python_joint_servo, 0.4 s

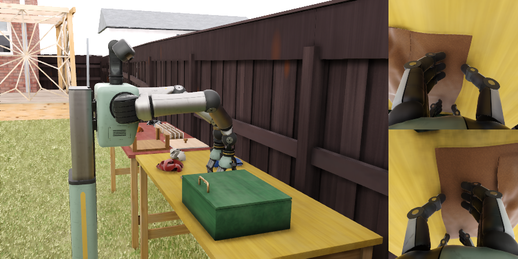R joints 98 8 -128 73 -57 19 -22, 596 -79 29, -3 0 -100, -100 0 3, 30, tips 0 -24 145, 23 23 147, 0 23 146, -23 23 146. L joints 96 7 -125 69 -61 20 -25, 604 80 29, -5 0 -100, 100 1 -5, 29, tips 0 24 145, 23 -23 146, 0 -23 147, -23 -23 146. Torso joints 749. Base. Camera -126 -1734 634, 31 94 -18, 95 -31 1
right.servo_j([1.715, 0.135, -2.226, 1.277, -1.001, 0.335, -0.388])
right.gripper.move(0.030)
right.move_thumb(0.000, -0.024, 0.145)
right.move_index(0.023, 0.023, 0.147)
right.move_middle(0.000, 0.023, 0.146)
right.move_ring(-0.023, 0.023, 0.146)
left.servo_j([1.681, 0.123, -2.187, 1.196, -1.060, 0.348, -0.445])
left.gripper.move(0.029)
left.move_thumb(0.000, 0.024, 0.145)
left.move_index(0.023, -0.023, 0.146)
left.move_middle(0.000, -0.023, 0.147)
left.move_ring(-0.023, -0.023, 0.146)
torso.move(0.749)
base.move(0.000, 0.000, 0.000)

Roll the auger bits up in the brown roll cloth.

right.servo_j([1.701, 0.130, -2.231, 1.262, -0.993, 0.332, -0.392])
right.move_index(0.023, 0.022, 0.146)
right.move_middle(0.000, 0.022, 0.146)
right.move_ring(-0.023, 0.022, 0.146)
left.servo_j([1.668, 0.119, -2.191, 1.186, -1.052, 0.343, -0.448])
left.move_index(0.023, -0.022, 0.146)
left.move_middle(0.000, -0.022, 0.146)
